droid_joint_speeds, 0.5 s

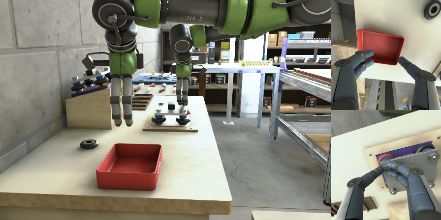R joints -22 25 56 -38 -91 -74, 579 -92 70, -1 1 -100, -16 99 1, 6, tips 0 -12 144, 12 11 146, -12 11 146. L joints 25 18 76 40 -96 90, 558 368 131, 0 0 -100, 37 -93 0, 54, tips 0 36 145, 12 -35 146, -12 -35 146. Torso joints 829. Base. Camera 247 897 291, 37 -90 -24, -93 -38 0

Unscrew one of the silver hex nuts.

[0.12, -0.35, 0.50, 0.54, 1.09, -1.95, 1.00, 0.000, 0.000, 0.000, 0.000, 0.000, 0.000, 0.000, 0.000, 0.000, 0.00, 0.00, 0.00, 0.00, 0.00, 0.00, 0.57, 0.000, 0.000, 0.000, 0.000, 0.000, 0.000, 0.000, 0.000, 0.000, 0.000, 0.000, 0.000, 0.000]
